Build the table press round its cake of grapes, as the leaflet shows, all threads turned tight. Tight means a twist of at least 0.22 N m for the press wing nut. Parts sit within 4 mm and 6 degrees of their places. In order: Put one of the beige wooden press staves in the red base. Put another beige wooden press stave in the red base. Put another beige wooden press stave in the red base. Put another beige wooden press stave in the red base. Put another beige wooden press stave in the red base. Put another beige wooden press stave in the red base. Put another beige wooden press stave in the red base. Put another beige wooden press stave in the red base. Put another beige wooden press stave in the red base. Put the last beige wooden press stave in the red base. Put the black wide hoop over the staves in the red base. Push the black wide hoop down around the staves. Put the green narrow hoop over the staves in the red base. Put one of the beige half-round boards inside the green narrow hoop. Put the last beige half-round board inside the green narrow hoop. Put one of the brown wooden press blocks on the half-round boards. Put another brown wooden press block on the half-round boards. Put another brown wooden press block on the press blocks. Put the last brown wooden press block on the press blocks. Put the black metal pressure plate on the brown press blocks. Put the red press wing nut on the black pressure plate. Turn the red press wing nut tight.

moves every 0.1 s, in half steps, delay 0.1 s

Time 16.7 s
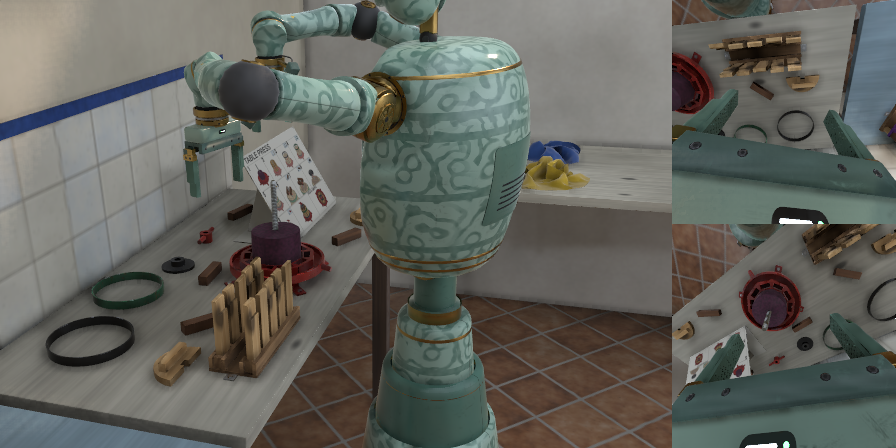C521 R459598676500600500441500419110e516542720 L436609593499600500441500419110e462550526

hold
B501497504
B504488513
B508477527
B512465540
L503496507 B516455551
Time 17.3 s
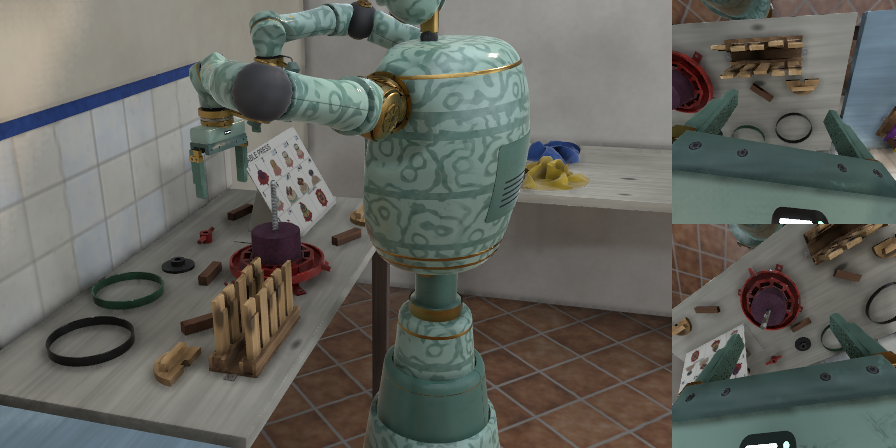C521 R459598676500600500446500416110e514542723 L439610593499600501446500416110e468550527

B519448560
B521443567
B523439573
L501500502 B524438573
B524439571
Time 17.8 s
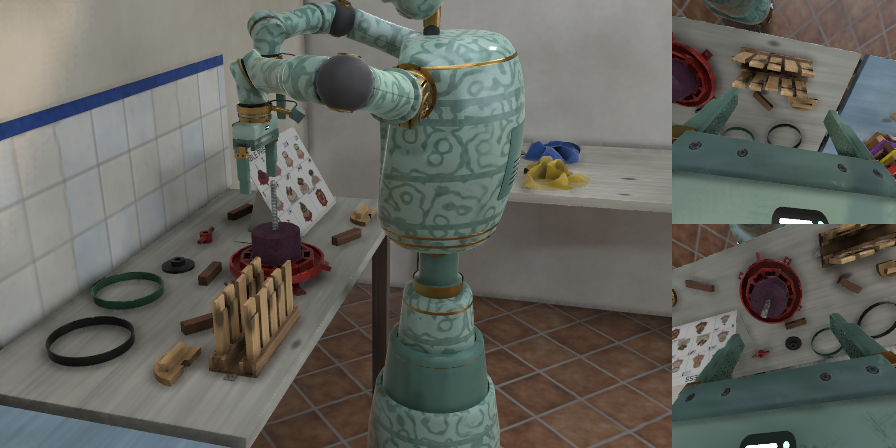C521 R457598684500600500467500406110e501542741 L458609598499600500467500406110e499550540

B522442567
B520447561
B517454553
R502498498 B512464542
B508476529
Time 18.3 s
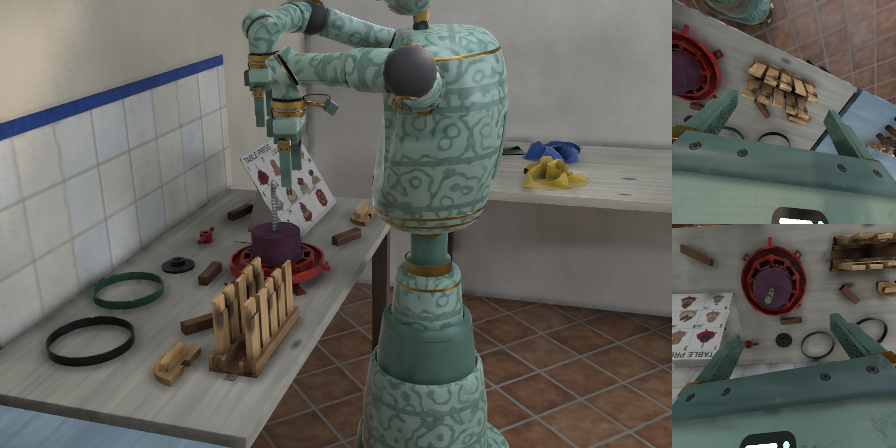C521 R453598691500600500489500401110e482542756 L473609608499600500489500401110e528550560

B504487515
hold
hold
hold
hold
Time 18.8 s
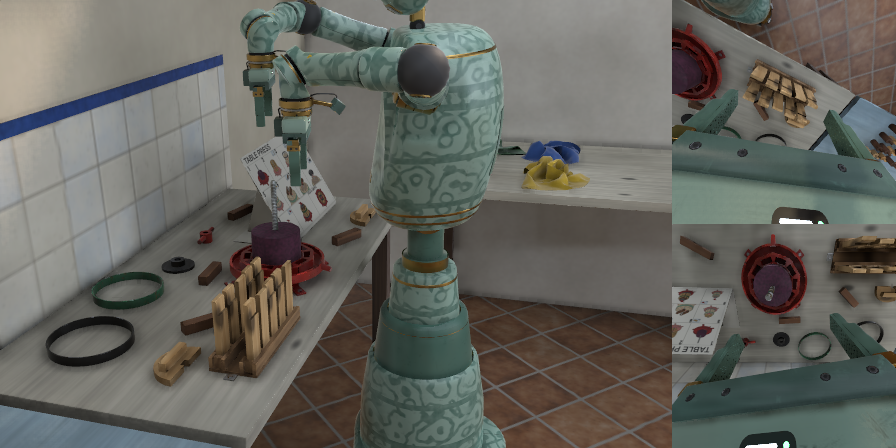C521 R453598692500600500493500400110e478542759 L476610609499600500492500400110e534550566

hold
hold
hold
L509514487500514500460
L518530474500530500460
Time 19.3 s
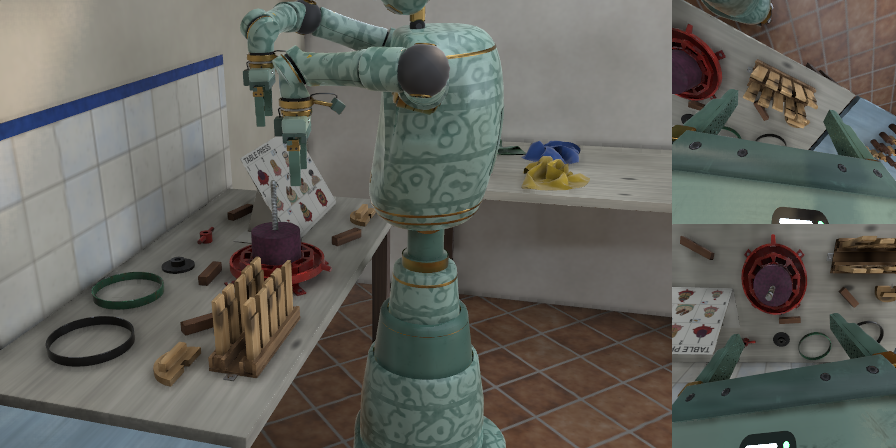C521 R453598692500600500493500400110e478542759 L476610609499600500491500400110e534550566

L523548464500548500460
L523562464500564500460
L514574481502578500500
L501576508500584500500
L482574541500586500500
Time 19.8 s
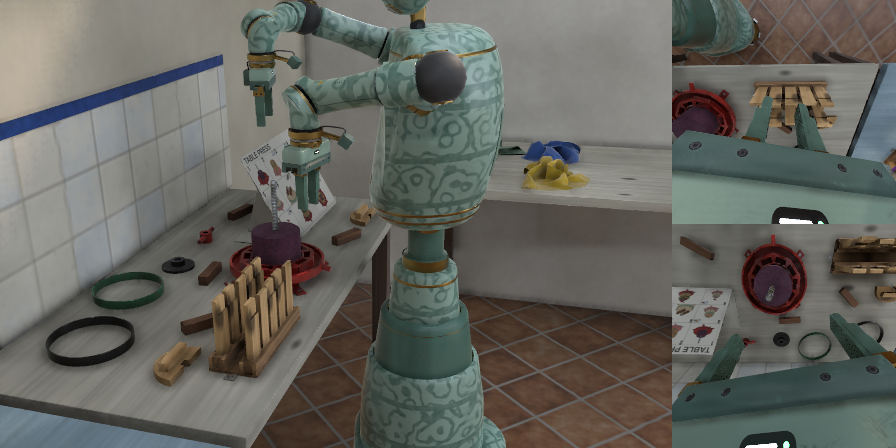C521 R453598692500600500493500400110e478542759 L480625602499600501441500419030e541553565

L466572569500588500500
L452570588500588500500
L447568596500586502500e402654535
L454574584500580502500
L466580565500576502500
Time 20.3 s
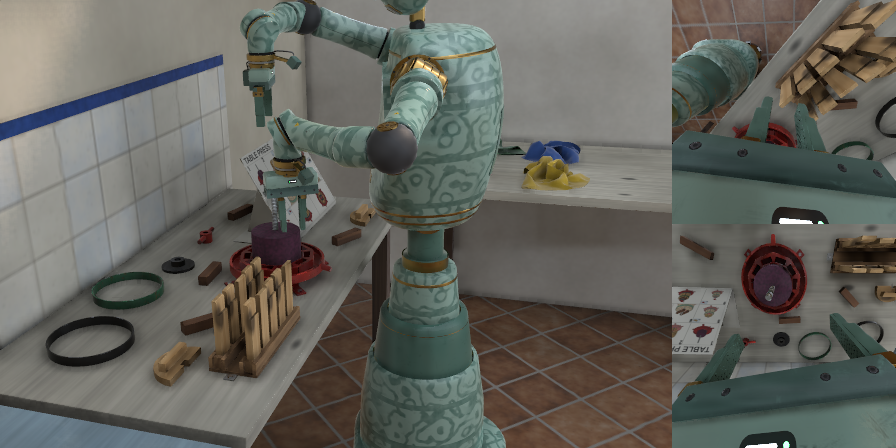C521 R452598692500600500493500400110e478542759 L469645622500600501401501485030e521585567

L482578541500564502500
L492562517500546502500
L497540506500528502500
L500522502500514502500
hold
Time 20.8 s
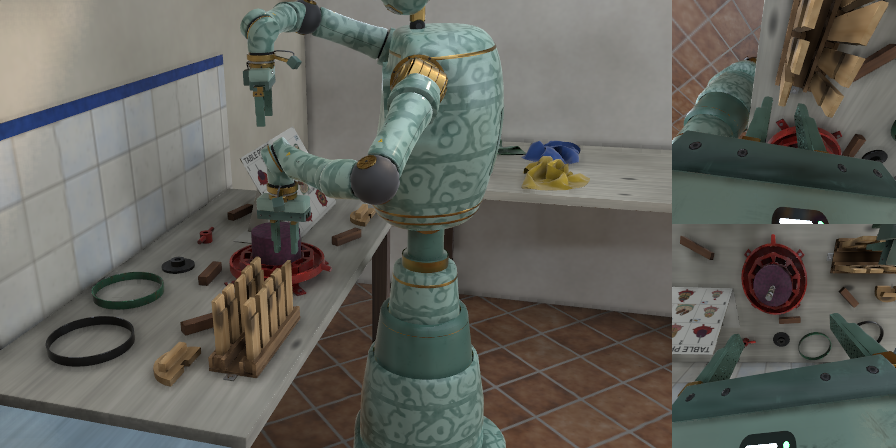C521 R453598692500600500493500400110e478542759 L466661629500600500404500529030e514602575

L502502498500502500500
hold
hold
hold
hold
L498524496500498500500
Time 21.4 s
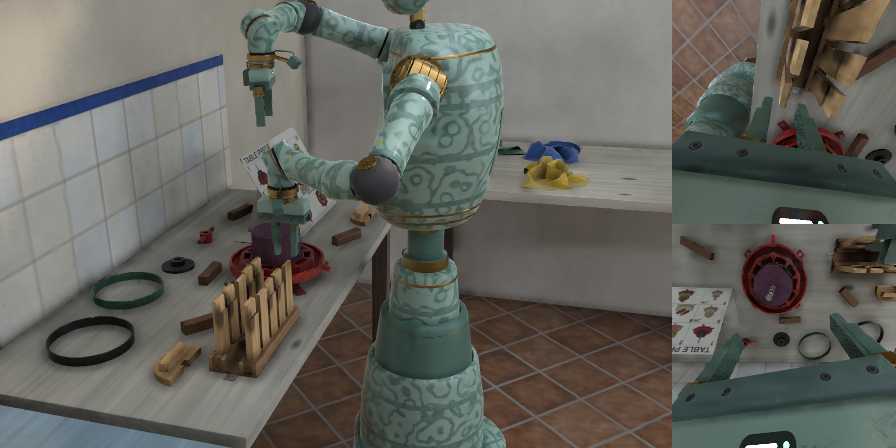C521 R453598692500600500492500400110e478542759 L466662629500600500405500531030e514602575

L497546492
L499554494
L500546498
L500526502
hold
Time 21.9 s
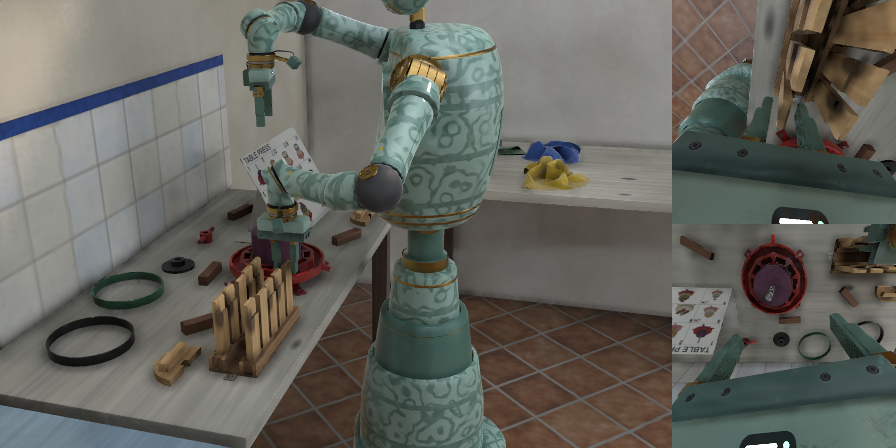C521 R453598692500600500493500400110e478542759 L465672628501600500405500530030e515606577

hold
L500500500500500500470
hold
hold
hold
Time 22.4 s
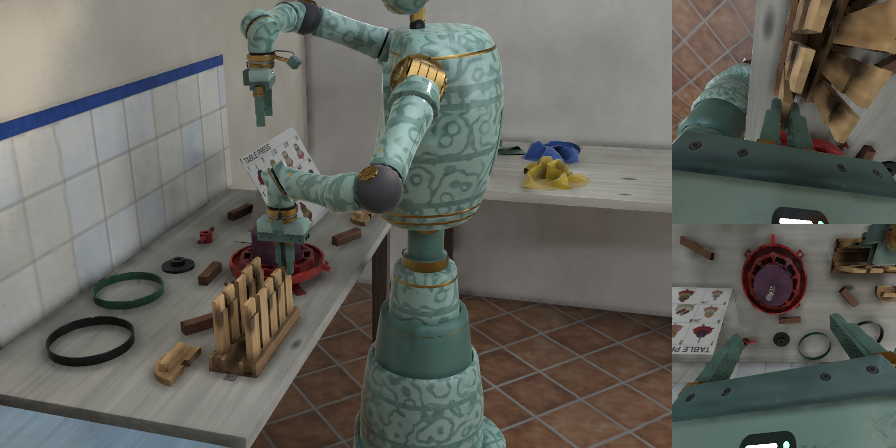C521 R453598692500600500493500400110e478542759 L465673628500600500405500530010e515607577

L502498500
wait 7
R506504519 L502474500
R510510543500502500500 L500452502
R517516574500504500500 L495440512500494498500
R521522596500506500500 L489438527500488498500
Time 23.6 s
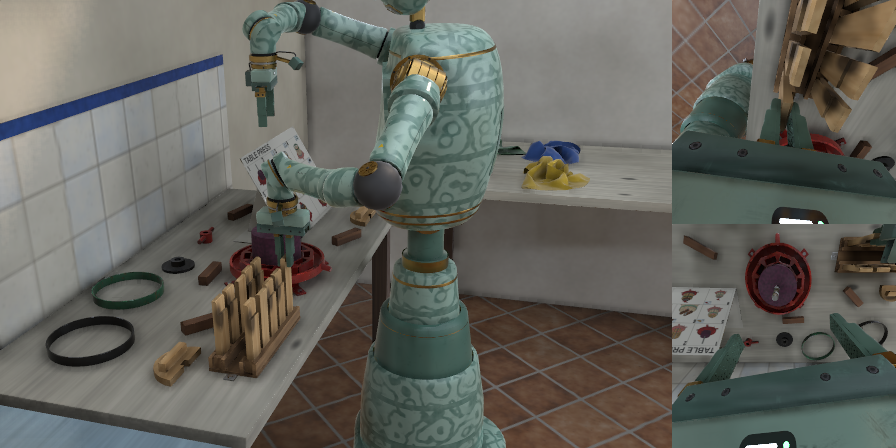C521 R454599697500600500492500400110e478542763 L465666628500600500404500529010e515605576

R526528615500506500500 L475438554500474496500
R527530625500506500500 L461440579501462492500
R528532631500506498500 L449434600503454490500
R530532631502506498500 L444428609503450492500
R530532629502506498500 L444426611503446492500
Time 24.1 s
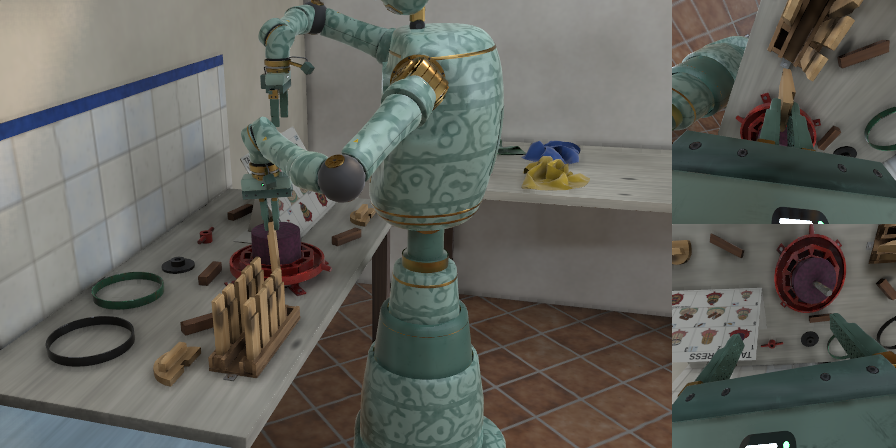C521 R461607728499600499486499401110e484546793 L456650647506600503400506500010e498604585

R530532629502506498500 L444426611505446492500
R530532629502508498500 L444432609507448495500e424464585
R530532629502508500500 L446442608507448495500e438472587
R530530629502506500500 L453474594506454497500e457488578
R530530631502506498500 L463514575506464499500
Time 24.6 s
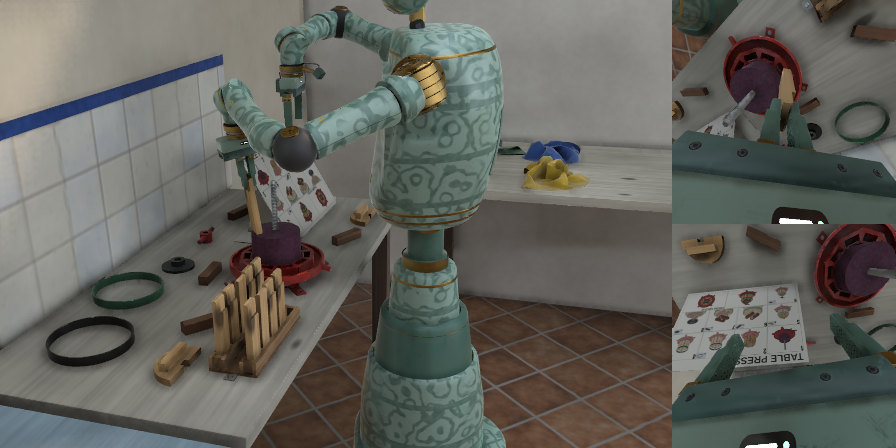C521 R469616762499600499480499402110e503552821 L441633676510599511412514455010e475595608

R530530629502506498500 L476562548506476501500
R529532627502506500500 L485594529504486500500
R527530621502506500500 L493600511502492500500
R526528615502508498500 L498586502
R522522590 L500558498
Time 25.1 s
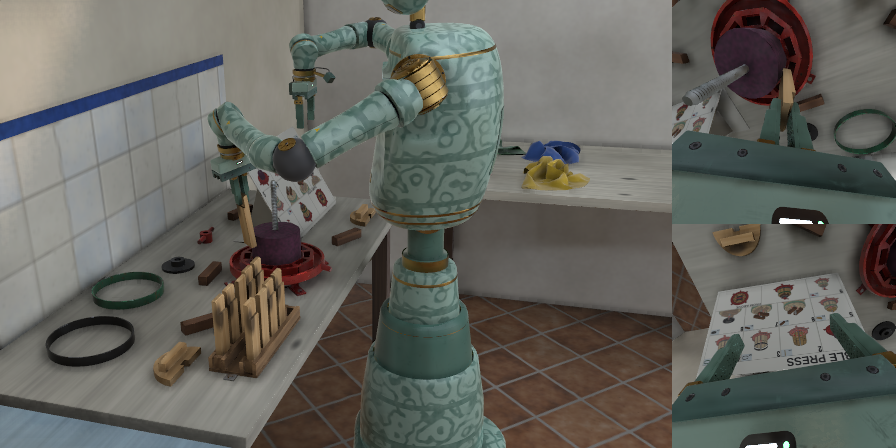C521 R476624794500600499475499403110e531562837 L436651686509599514421516441010e474604620

R516514566502504500500 L502532496
R508508541502502500500 L500514496
R504504522
R503502510
hold
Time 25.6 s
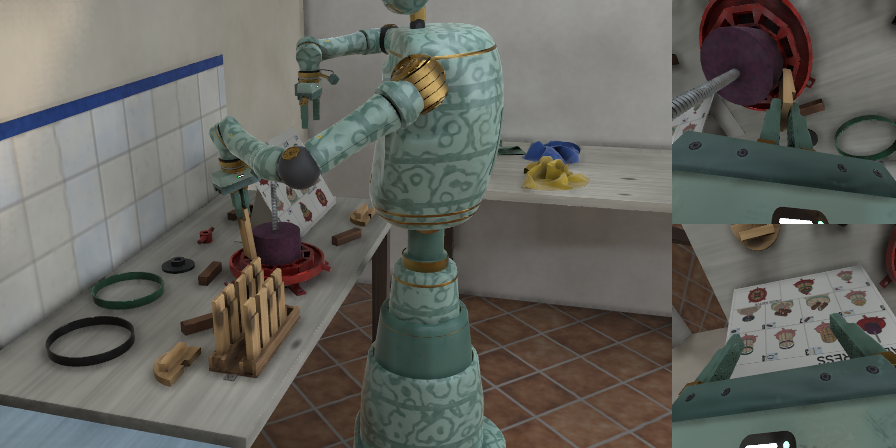C521 R479627807500600500473499404110e543567839 L436657685508599515421515441010e476608621

hold
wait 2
L502508498
L504516496500500502500
L504514496
L500508498
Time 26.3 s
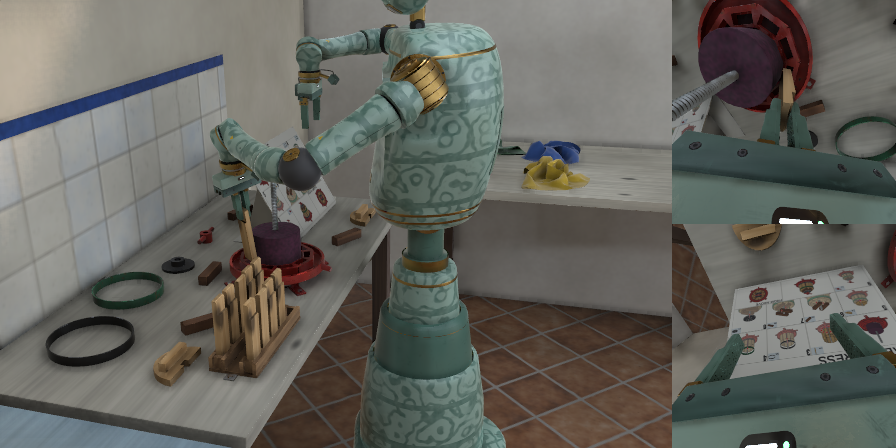C521 R479627807500600500473500404110e543568840 L436659685508599515421515441010e477609620

L499504492
L499502488
L504500496493500505500
L511502513487500509500
L514506523481500512500
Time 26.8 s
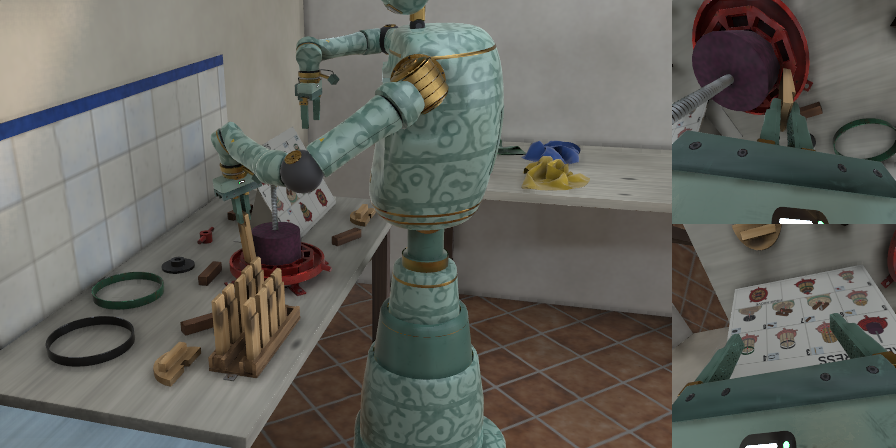C521 R479627807500600500473500404110e543568840 L436661684506599513420513441010e478610619

R500500500 L514510525479500512500
L509506517
hold
L502498498500500500500
hold
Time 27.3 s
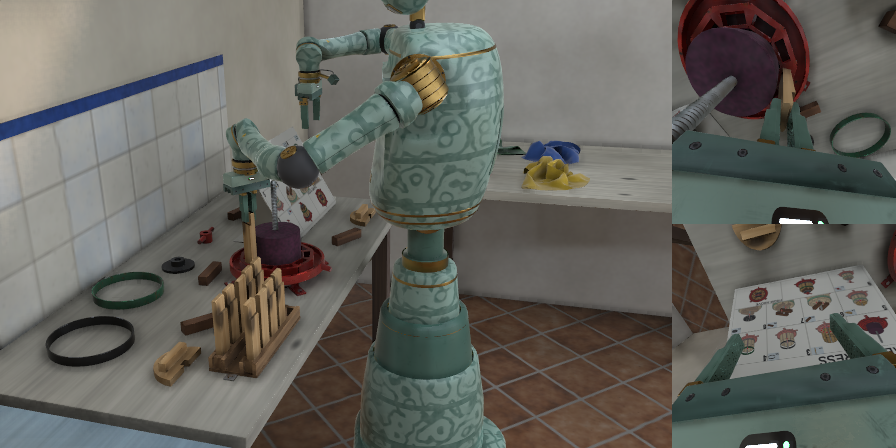C521 R479627807500600500473500404110e543568839 L439662688499600500420499440010e476609625

L500498500
L500500502
L500510502
L502520500
L502518500
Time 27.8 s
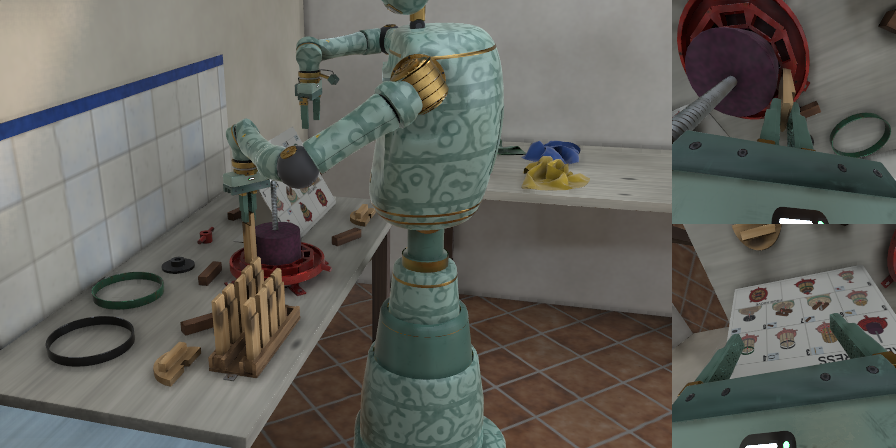C521 R479627807500600500473500404110e543568840 L439663688499600500420499440010e476610625

L500510500500500500520
L500504500
hold
L502500500
hold
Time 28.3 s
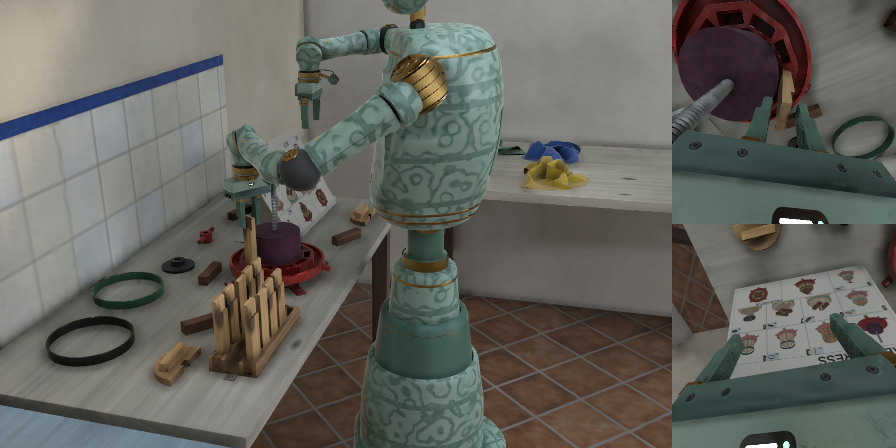C521 R479627807500600500473500404110e543568840 L439666688499600500420499440030e476611626

hold
hold
hold
hold
hold
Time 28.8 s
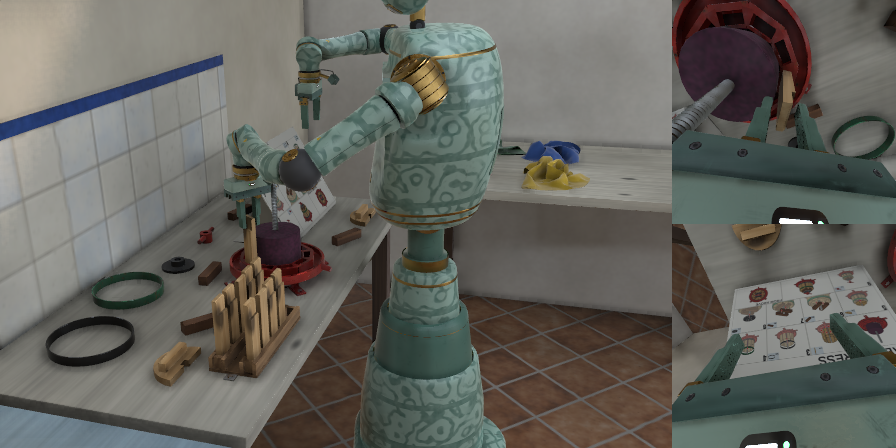C521 R479627807500600500473500404110e543568840 L439666688499600500420499440030e477611626

hold
L500478500e496496498
L500456498e490486495
L503448492500504500500
L504456480500510500500
L506478454500522500500
